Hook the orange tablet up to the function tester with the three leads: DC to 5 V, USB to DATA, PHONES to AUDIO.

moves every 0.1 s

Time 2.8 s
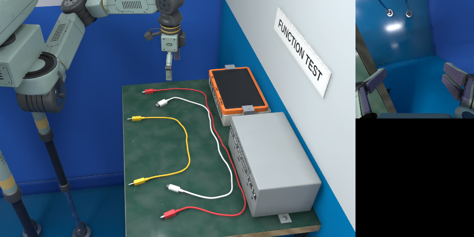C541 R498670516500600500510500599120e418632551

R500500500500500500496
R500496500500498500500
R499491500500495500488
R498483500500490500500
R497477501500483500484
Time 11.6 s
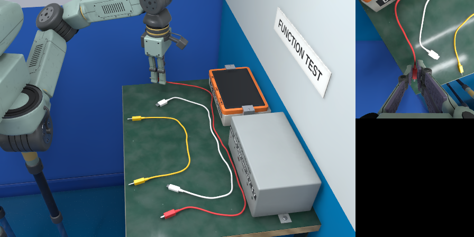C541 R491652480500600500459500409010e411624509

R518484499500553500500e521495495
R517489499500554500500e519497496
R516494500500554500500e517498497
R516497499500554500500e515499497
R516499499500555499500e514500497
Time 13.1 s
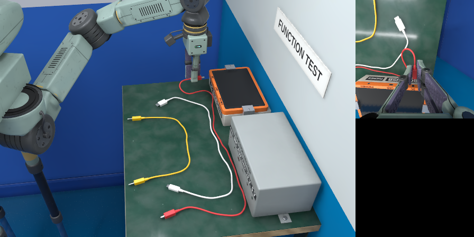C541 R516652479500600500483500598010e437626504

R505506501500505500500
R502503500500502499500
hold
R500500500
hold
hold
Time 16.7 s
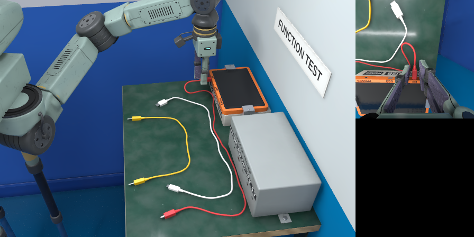C541 R523653480501600500485500599021e442627502

R491488496500492501500
R486486491500485500503
R483487480500474500500
R482489468500464500500
R485494455500458500500
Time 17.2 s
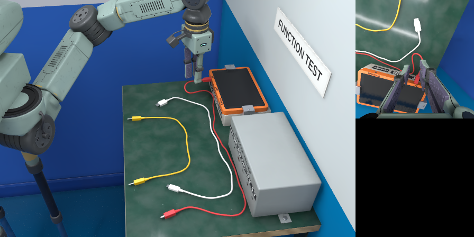C541 R516647472500600501451500587024e438621501

R488499446499454500500e503486491
R492501443499453500500e510488488
R493502440499452500500e517492487
R493502439500451500500e517487483
R493502438499451500500e516482479
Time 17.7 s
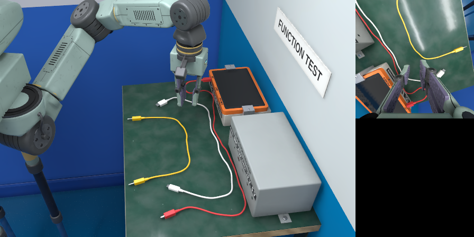C541 R511647442500600501402500521024e443614494

R493502439499451500500e517482476
R492501436499449500500e518481472
R492502434499448500500e524486470
R492502432499446499500e531494468
R493502433499447499500e535501466
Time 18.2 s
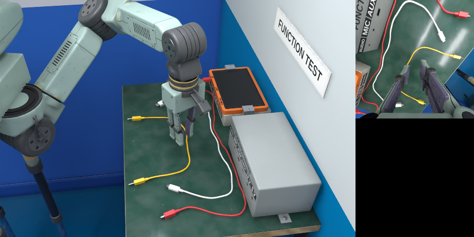C541 R507648409500600501424500435024e454606479

R493502433499446500500e536502461
R493503435499447500500e536506460
R493507439499447499500e539517460
R494511448499451499500e539526464
R495514459499457500500e530523470
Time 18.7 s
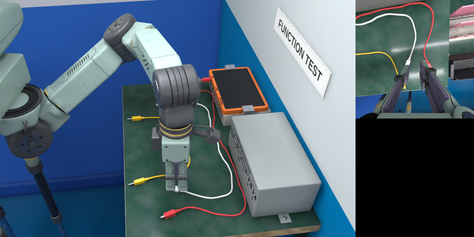C541 R503651377500600501507501400024e474612459

R496514471499466500500e520518478
R497512483500477500500e512513487
R499508491500487500500e506507494
R500503497500494500500e502502499
hold
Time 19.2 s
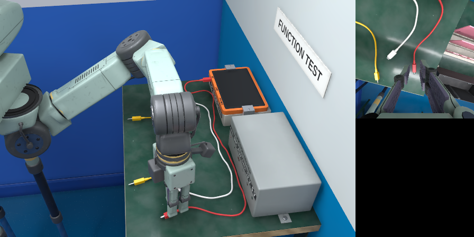C541 R502656368500600501543501410024e480617452

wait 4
R501501500
hold
hold
hold
R500504501
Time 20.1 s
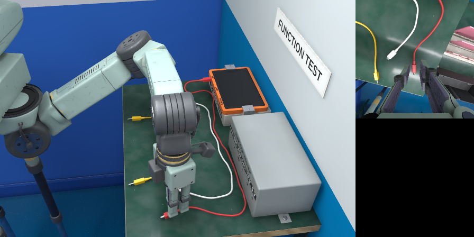C541 R502656368500600501543501410024e480617452

R500509501499500500497
R500514501
R500517501500500500500
R501513501
R501508500
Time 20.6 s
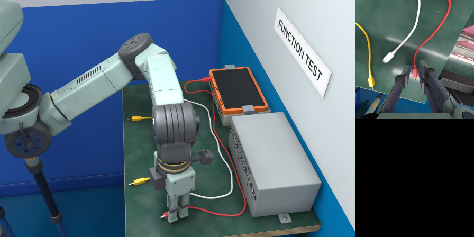C541 R502662368500600500543500410021e481620454

R500503500
hold
hold
R500500500500500500479
hold
hold
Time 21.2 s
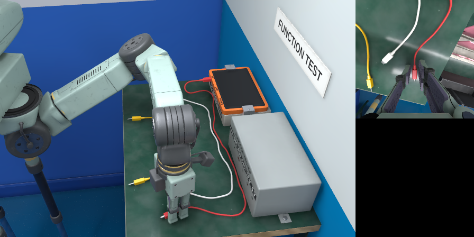C541 R502663368500600500543500410016e481620454

hold
hold
hold
hold
hold
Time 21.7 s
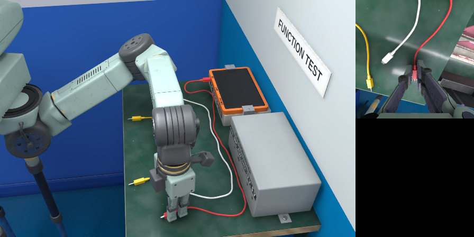C541 R502663368500600500543500410010e481620454

hold
hold
R500498500
R501496500500502500500
R503491500500508500500
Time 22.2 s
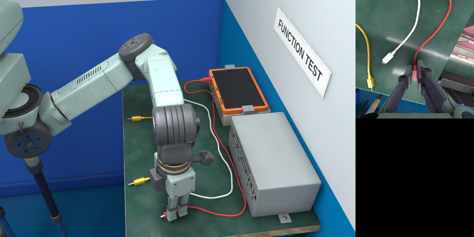C541 R502662368500600500542500409010e481620454

R505488500500515500500
R508484500500525500500
R511480499500535500500
R513479499500543500500
R515480500500549500500
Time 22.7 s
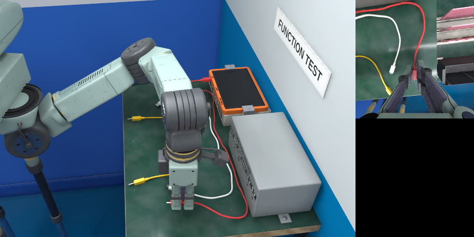C541 R507653368499600500492500400010e483621450

R516484500500550499500
R515488500500551499500e502498490
R513492499500551500500e501498492
R513495499500552500500e500497494
R513498500500553500500e501499494
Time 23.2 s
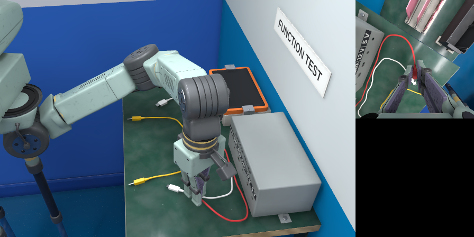C541 R515648368499600500416499446010e485622445

R513499500500553499500e502502495
R513499500500553499500e501500495
R513499499500552500500e501499494
R513499500500552500500e502502493
R513499500500552500500e500498495
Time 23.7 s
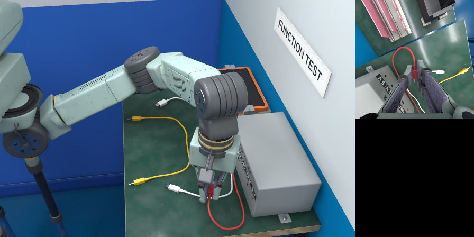C541 R522647368500600500407500537010e485623442

R513500500500552499500e500498495
R513500499500551499500e502502493
R514505500500546500500e504507493
R516509501500540500500e502501496
R515513502500530500500e501500499
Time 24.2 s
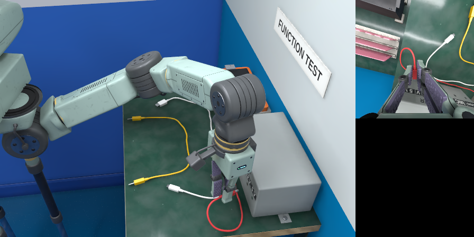C541 R529649368500600500466500594010e486623439

R512512501500520499500
R508510501500510500500
R505506500500504500500
R502503500
hold
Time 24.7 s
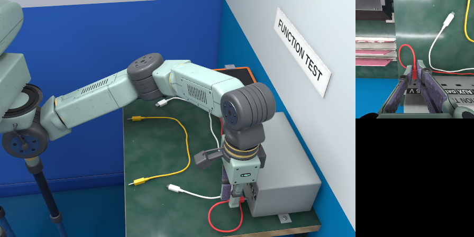C541 R533653369500600500485500599010e487625439

hold
hold
R502500501
R504500501
R506500501
R506500501500501500500
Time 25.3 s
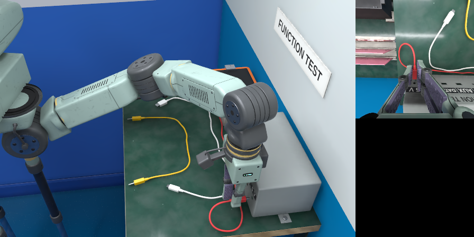C541 R534653369500600500485500599010e487625438

R507500501
R507500501
R508500501500499499500
R510500501500499497500
R511501502
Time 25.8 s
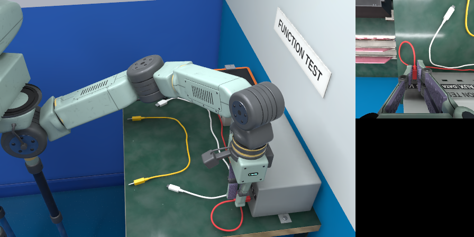C541 R536653369499600500486500599010e487625437

R513501502500500496500
R513501502
R510501501
R504500501500499498500
R499500500500499499500
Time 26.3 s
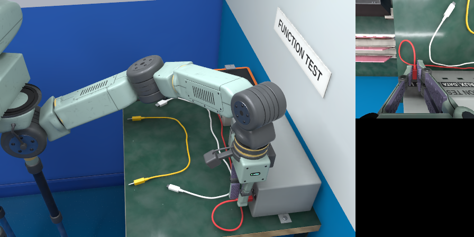C541 R538653369500600500486500599010e487625436

R498500500
R498500500500500500500
hold
hold
R500500500500500500500
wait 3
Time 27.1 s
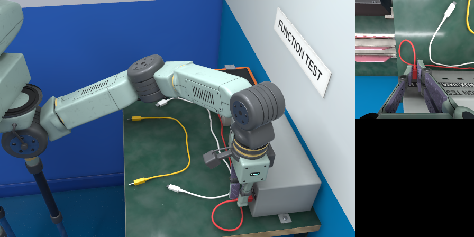C541 R538653369500600500486500599010e487625437

R499500500500500500511
hold
hold
hold
hold
hold
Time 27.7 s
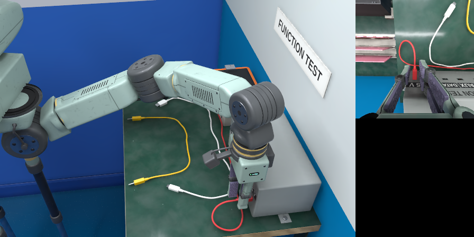C541 R537653369500600500486500599021e487625437

hold
hold
R500498500
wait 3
R499498500
R496495500500498501503
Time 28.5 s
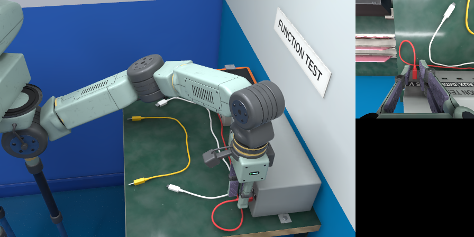C541 R537652369500600500486500599021e487625437

R491490499500493501503
R486487499500487500503
R480487501500477500500
R477490504500466500500
R478494506500456500500
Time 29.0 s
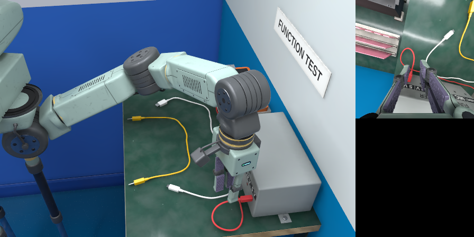C541 R529647370500600500455500589024e485620440

R480499509500450500500
R482502510499447500500
R483502511499446501500
R483502511500444501500
R483503510500445501500e491493516
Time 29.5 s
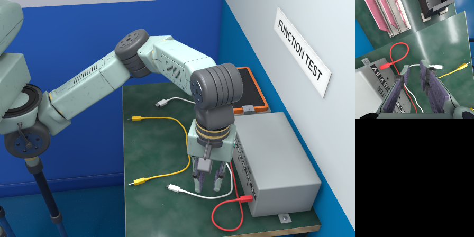C541 R519647375500600500401500515024e479614450

R483503510500444500500e493498517
R483503511500445500500e495503517
R482506512500447500500e493501518
R482509512500451501500e494505519
R482512511500458501500e493502518
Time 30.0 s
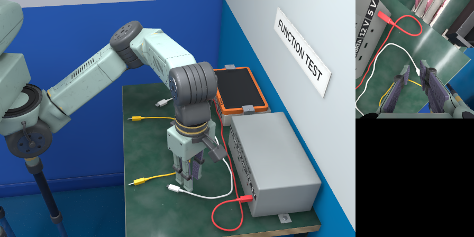C541 R510650381500600500431500427024e475614460

R484514509500467500500e495505516
R488513507500477500500e498508513
R492510505500486501500e502511509
R496505503
R499502501500498500500
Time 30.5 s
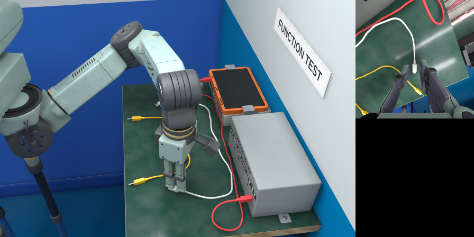C541 R504655384500600500462500407024e474618466

R500500500
hold
R500500500
R500504500
R501509500
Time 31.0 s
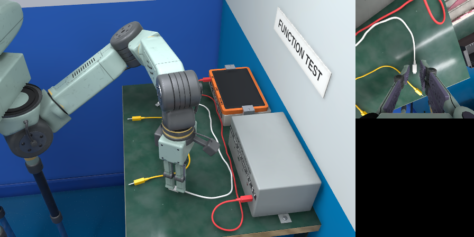C541 R504657384500600500463500407024e474618466

R501514500
R501517500500500500497
R501514500
R500508500
R500503500
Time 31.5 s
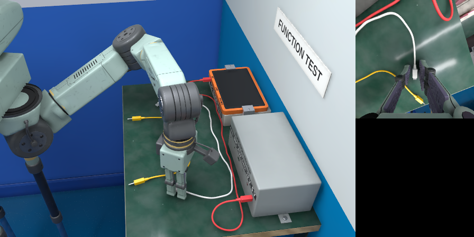C541 R505663384500600500463500407021e475620467

hold
hold
R500500500500500500479
hold
hold
hold
